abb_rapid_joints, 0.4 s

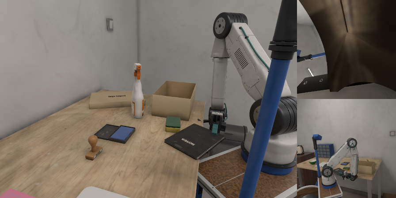R joints 9 41 146 40 85 -94, 390 89 7, -66 76 0, 0 0 -100, 13. Camera -82 641 402, 84 -43 -34, -45 -89 2
MoveAbsJ [9.4,40.6,145.7,39.8,85.0,-94.0], vmax, fine, tool0;
g_MoveTo 12.8;

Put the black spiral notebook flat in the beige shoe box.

MoveAbsJ [12.6,35.2,145.9,36.7,90.9,-91.8], vmax, fine, tool0;
g_MoveTo 0.3;
